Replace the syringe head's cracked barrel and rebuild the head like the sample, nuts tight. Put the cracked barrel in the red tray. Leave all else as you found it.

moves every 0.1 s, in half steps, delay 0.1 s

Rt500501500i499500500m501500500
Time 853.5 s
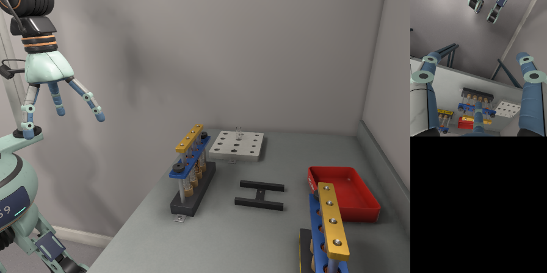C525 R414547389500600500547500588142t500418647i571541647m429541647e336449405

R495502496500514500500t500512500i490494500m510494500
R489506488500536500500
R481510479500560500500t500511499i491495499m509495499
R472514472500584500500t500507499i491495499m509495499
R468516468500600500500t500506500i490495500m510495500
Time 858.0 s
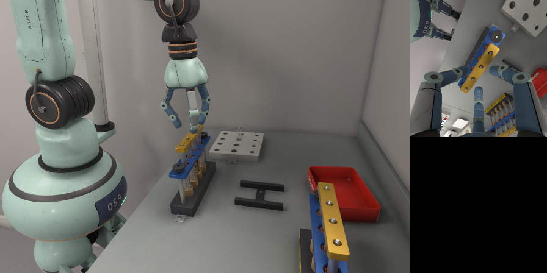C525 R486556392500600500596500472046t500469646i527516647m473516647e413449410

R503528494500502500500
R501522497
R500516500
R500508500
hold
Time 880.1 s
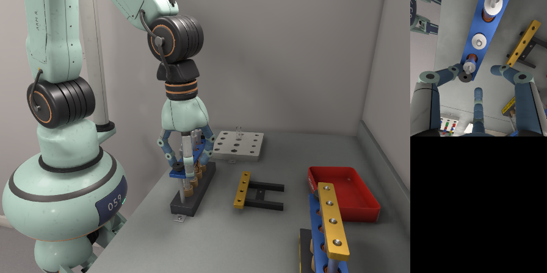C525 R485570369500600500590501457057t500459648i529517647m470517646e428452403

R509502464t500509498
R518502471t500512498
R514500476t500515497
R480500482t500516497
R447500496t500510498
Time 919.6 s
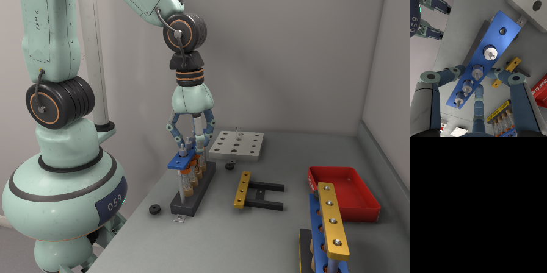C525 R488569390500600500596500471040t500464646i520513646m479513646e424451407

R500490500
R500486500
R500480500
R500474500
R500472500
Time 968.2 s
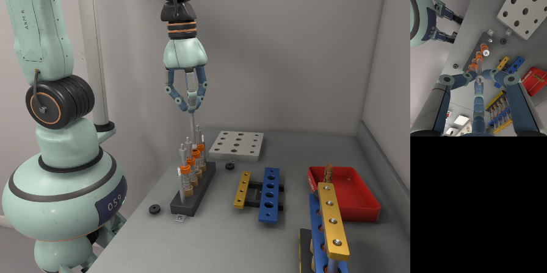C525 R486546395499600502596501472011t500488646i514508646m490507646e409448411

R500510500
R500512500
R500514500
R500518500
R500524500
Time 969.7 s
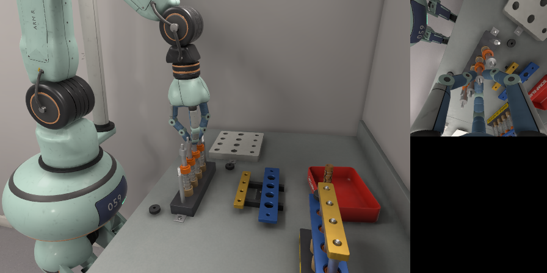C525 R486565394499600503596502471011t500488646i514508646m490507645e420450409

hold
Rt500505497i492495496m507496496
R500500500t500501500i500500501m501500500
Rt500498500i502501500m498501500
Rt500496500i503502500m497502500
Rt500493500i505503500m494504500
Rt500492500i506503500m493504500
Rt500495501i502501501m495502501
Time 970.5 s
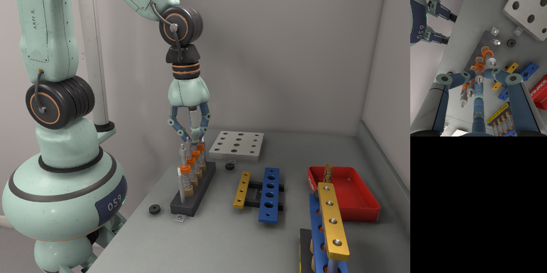C525 R486566394499600503596502471019t500483646i517510646m486509646e420450409

hold
R501482502
R500452500i499500500
R505444497
R518460492
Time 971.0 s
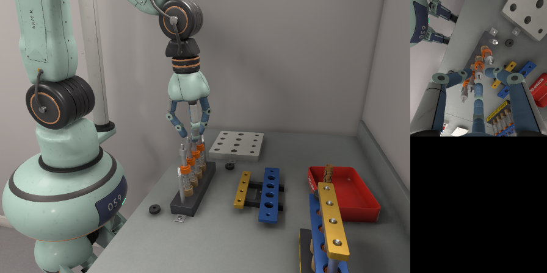C525 R486561394499600503596502471028t500478647i520511647m481511647e417449409

R542486485
R567508475
R581526469497500499500
R588538465
R590548464
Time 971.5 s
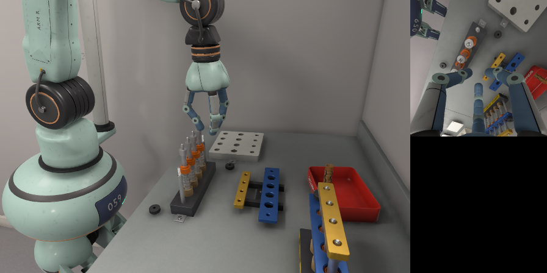C525 R500558389499600502596502471028t500478647i519511647m481511647e428452407

R587554463
R582560466496500498500
R580566467
R574570471
R564574475
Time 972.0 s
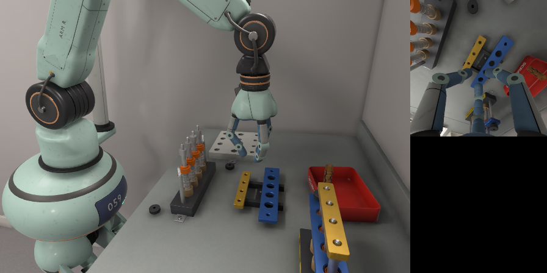C525 R523573380499600501596501471028t500478647i519511647m481511647e453464399

R547570482
R526556489
R511536496
R503514498
hold
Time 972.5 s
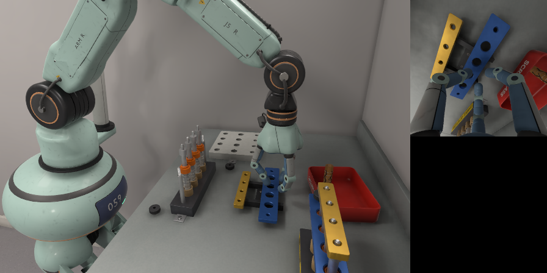C525 R534589376499600501596501471028t500478647i519511647m481511647e467475395

hold
hold
Rt500477500i504502500m496503500
Rt500475500
Ri503502500
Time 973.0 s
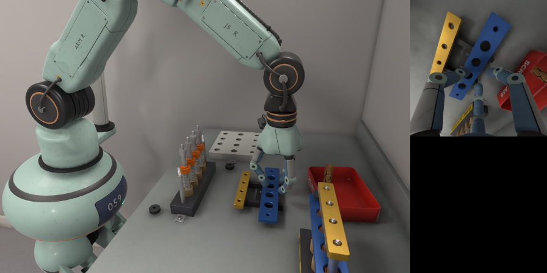C525 R534589375500600501596500471038t500467648i521512647m480512647e467475395

Rm498501500
hold
hold
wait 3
R501510502
R501520502500498500500
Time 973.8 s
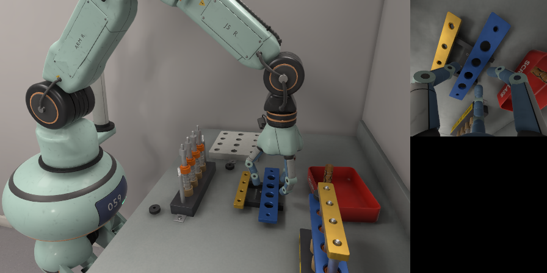C525 R534590375500600500596500471051t500453647i523513647m477513647e467475395

R500522500
R500518500
R500514500
R500510500
R500506500
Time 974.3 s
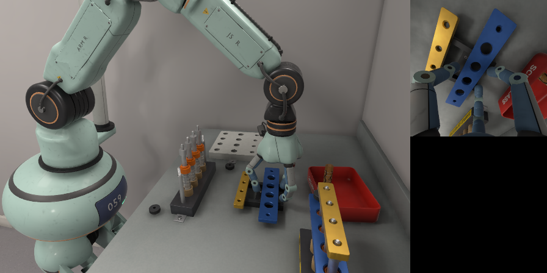C525 R534595376500600501596500472051t500453647i523513647m477513647e469478395

hold
hold
Rt500515500i501500500
hold
hold
Rt500512498
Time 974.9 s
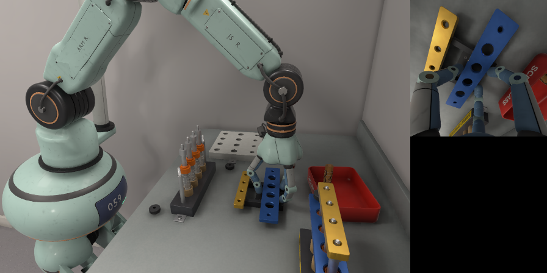C525 R534595376500600501596500472045t500462647i523513647m477514647e469478395

Rt500515497m500497500
Rt500517495i502497499m500495499
Rt500517494i502494499m500492499
Rt500517493i502490499m500489498
Ri501487499m500486497
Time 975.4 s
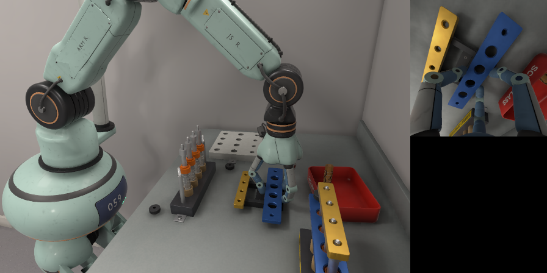C525 R534595376500600501596500472044t500468647i523517646m477517647e469478395

hold
hold
R500496500
R500492500
R500484500
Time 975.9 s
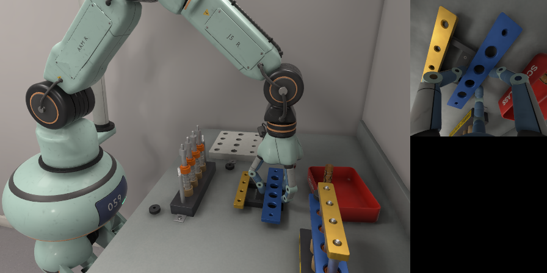C525 R534595376500600501596500472043t500467647i523516647m476515647e469478395

R497476502
R482460506
R463444512
R438430520
R417424525
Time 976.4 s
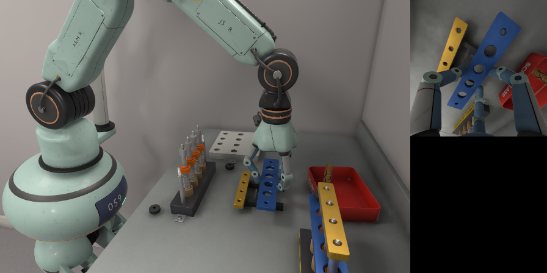C525 R530586377500600500596500472043t500467647i523515647m477515647e463472396

R409424527
R409426527501502502500
R408428528
R410432529501502502500
R428448523
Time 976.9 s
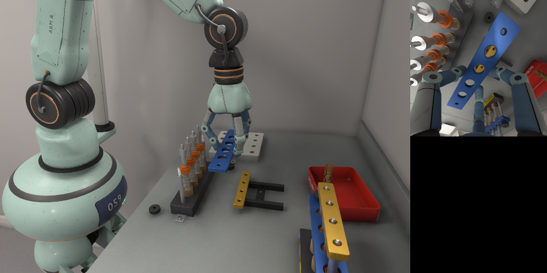C525 R506566384501600500596499471043t500467647i523515647m477515647e437455404

R449462516
R474480508
hold
hold
hold
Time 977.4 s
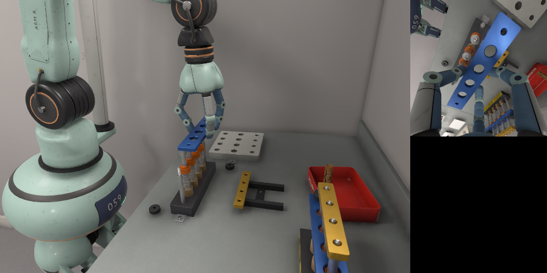C525 R495557388500600501596500471043t500467647i523515647m477515647e423450408

R486498504503500501500
R470498508504500500500
R467500510
R473502509
R484504505
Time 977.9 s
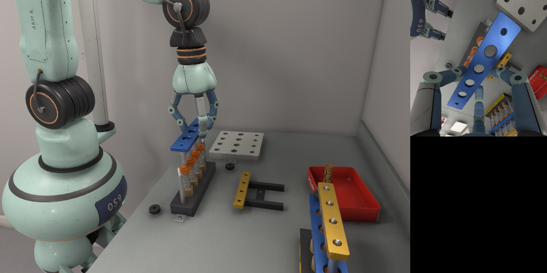C525 R490557389500600503596500471043t500467647i523515647m477515647e419449409

R494508501
R498514501
R500522500
R500526500
R498526501
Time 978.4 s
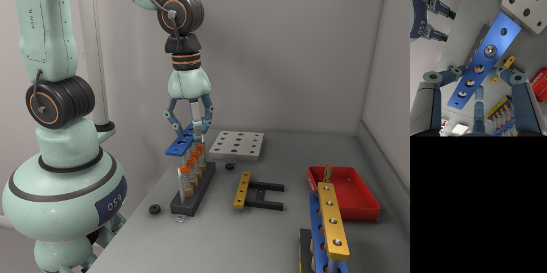C525 R488561390500600503596500471043t500467647i523515647m477515647e419449409

R500526500
R500528500
R500526500
R500524500
R500520500
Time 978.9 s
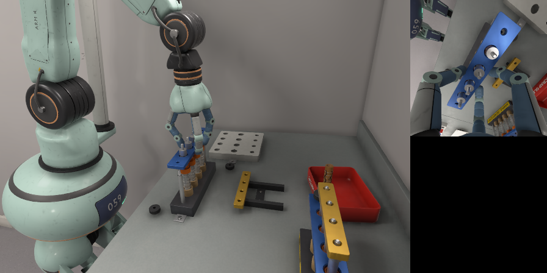C525 R488569390500600503596501471043t500467647i523515647m477515647e423450407

R500518500
R500514500
R500510500
R500508500
R498506501
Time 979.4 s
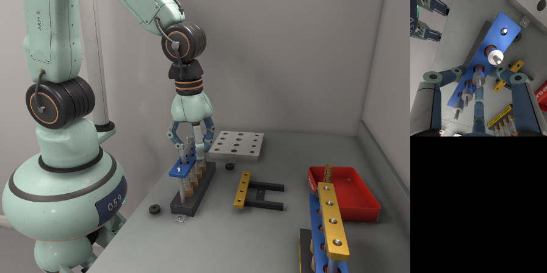C525 R488573390500600503596501471043t500467647i523515647m477515647e427451407

hold
hold
hold
R500502500t500501500i500499500m500499500
Rt500499500i499500500m501500500
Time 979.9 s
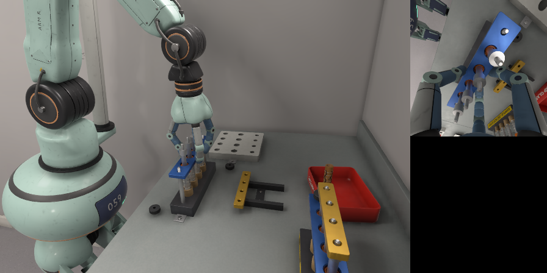C525 R487574390500600503596501471043t500467647i523515647m477515646e427451406

Rt500498500i502501500m498501500
Rt500497500i504502500m496502500
Rt500493500i512505500m489504500
Rm489504500
Rt500499499i507502499m493502500
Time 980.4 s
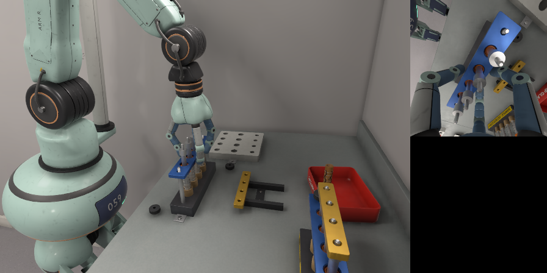C525 R487574390500600503596501471053t500462647i527518647m473518647e427451406

hold
R500498500
R500492500t500501500
R500484500
R500476500
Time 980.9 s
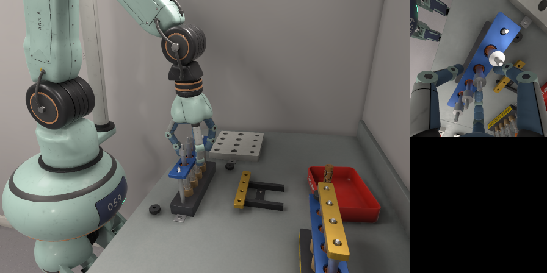C525 R487573390500600503596501471063t500460646i534520646m466520647e427451407

R503462501500502500500
R506444506500504500500
R516434516500510500500
R530436531498516501500
R545458546498524501500
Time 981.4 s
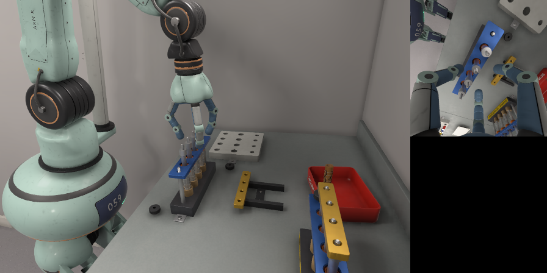C525 R489561392501600503594500467063t500461646i534520646m466520647e420450409

R554488557499530503500
R558520561499532503500
R556552557500530500500
R546576547499526498500
R534594538499520498500
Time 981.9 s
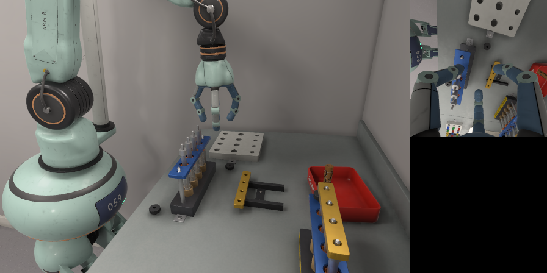C525 R503561406499600501582501443063t500461646i534520646m466520647e430452409

R525602527499514498500
R516602516501510497500
R508590509502506499500
R502566503
R500542500
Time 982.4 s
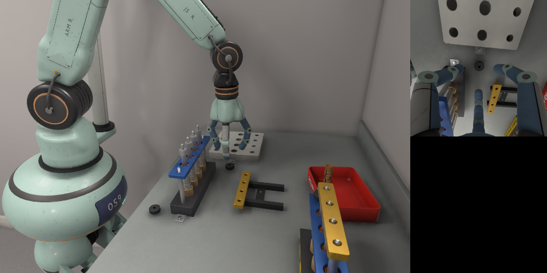C525 R509586413499600500574500433063t500461646i534520646m466520647e450461410

hold
hold
hold
R500500500
R500506500t500504500i496498500m504497500
